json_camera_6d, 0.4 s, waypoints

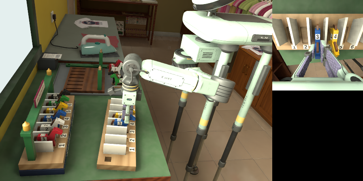R -38 116 949, -10 86 51, 0 -51 86, 14. Base. Camera 1524, 10 -86 -50
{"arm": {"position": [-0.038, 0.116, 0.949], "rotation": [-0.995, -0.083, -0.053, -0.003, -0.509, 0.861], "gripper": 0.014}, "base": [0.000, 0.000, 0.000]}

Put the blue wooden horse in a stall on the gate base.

{"arm": {"position": [-0.039, 0.123, 0.953], "rotation": [-0.995, -0.084, -0.053, -0.003, -0.509, 0.861], "gripper": 0.007}, "base": [0.000, 0.000, 0.000]}
